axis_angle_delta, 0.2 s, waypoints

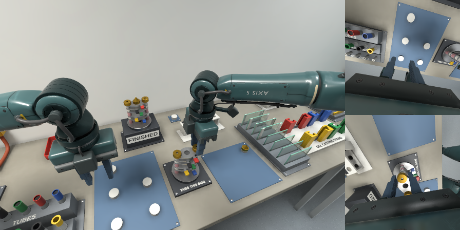R 463 -79 119, 0 0 -100, -96 -29 0, 31. L 338 172 157, 0 0 -100, 35 -94 0, 36. Base. Head 0 37. Camera 116 0 505, 80 0 -60, -1 -100 0

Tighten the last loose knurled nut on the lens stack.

right position: 0.1 0.0 0.0; rotation: 0.00 0.00 1.00 28.5
left position: -0.1 0.0 -0.1
base: 0.0 0.0 0.0
